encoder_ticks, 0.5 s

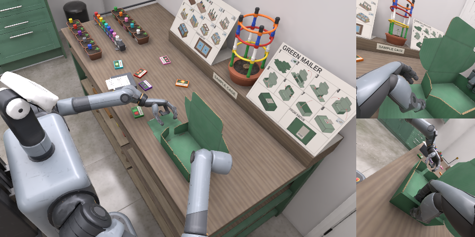R joints 35 49 -35 113 79 -72 -38, 531 -98 850, 11 -3 -99, 5 100 -2, 4, tips 16 36 123, 24 56 124, 6 57 125, -13 42 57. L joints -3 49 -8 118 80 -38 30, 545 196 859, 7 -82 -56, -99 -1 -10, 53, tips 17 -12 124, 27 -81 125, 6 -81 124, -13 -40 67. Torso joints 590. Base. Camera 144 -531 1819, 35 56 -75, 86 -51 2
2447,2611,1644,3329,2948,1230,1619,4,16,36,123,24,56,124,6,57,125,-13,42,57,2012,2607,1959,3385,2955,1617,2384,53,17,-12,124,27,-81,125,6,-81,124,-13,-40,67,590,0,0,2048

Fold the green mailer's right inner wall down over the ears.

2446,2613,1645,3333,2947,1229,1622,0,21,67,109,23,40,118,6,41,116,-13,41,57,2007,2607,1960,3389,2953,1619,2385,53,17,-12,124,27,-82,125,6,-82,124,-13,-40,67,590,0,0,2048
